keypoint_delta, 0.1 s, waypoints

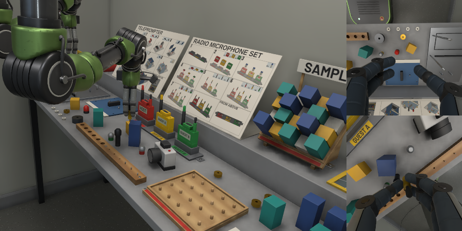R -115 360 951, 0 100 -7, 4 -7 -100, 1, tips 0 -9 145, 12 10 147, -12 8 147. L -405 228 1258, 0 100 -1, -52 0 86, 31, tips 0 25 145, 12 -23 147, -12 -24 146. Base. Camera 501, 3 36 93, 100 -8 0

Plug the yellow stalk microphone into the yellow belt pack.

R539497529502499495500500504t500505498i500495498m500497500 L500500501503501496498501504t500499500i500500500m500501500 B500500500
